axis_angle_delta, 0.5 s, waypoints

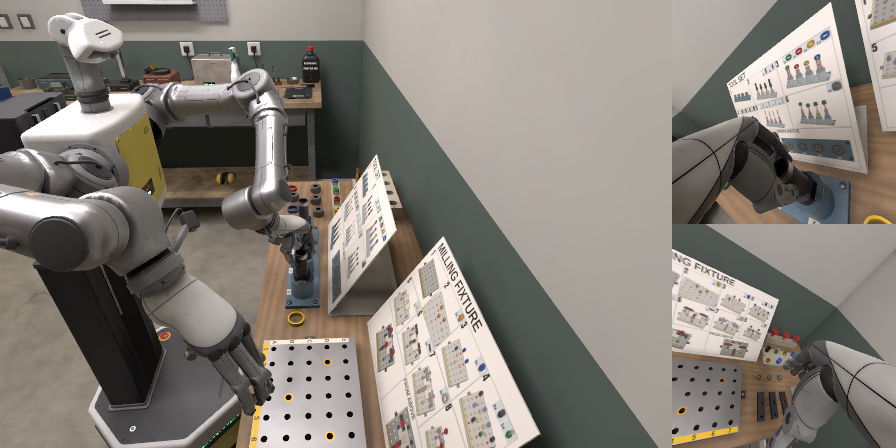R 413 -618 294, 0 0 -100, 81 -59 0, 104, tips 9 -10 133, 25 112 135, 7 113 135, -11 113 131. L 511 -179 129, 8 6 -99, -76 -64 -10, 29, tips 15 -28 134, 25 -73 135, 6 -73 136, -11 -67 132. Base. Camera 524 -953 735, 8 83 -55, 100 -10 0

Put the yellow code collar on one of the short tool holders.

right position: 0.0 0.0 0.0
left position: 0.9 -1.7 4.5; rotation: -0.05 0.07 -1.00 9.8; gripper: 6.2; thumb: -0.3 1.7 0.0; index: 0.0 -1.9 0.0; middle: 0.0 -1.8 -0.1; ring: 0.0 -2.4 0.0
base: 0.1 0.1 0.0
